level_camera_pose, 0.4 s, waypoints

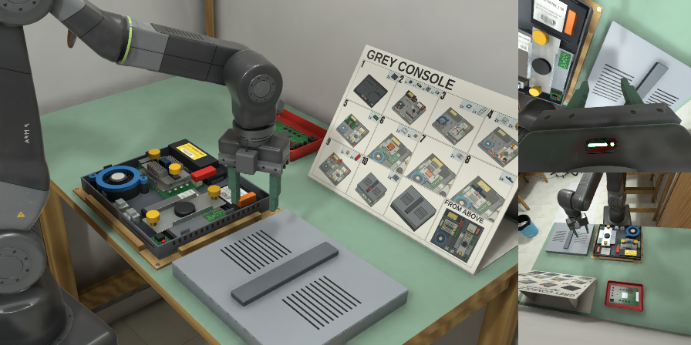R -7 631 957, 1 100 1, 94 0 -35, 60. Base. Camera 734, 0 52 86, 100 0 0
R498658489501600501594500465060 B500500500

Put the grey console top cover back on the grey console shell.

R511656464500600500566500425060
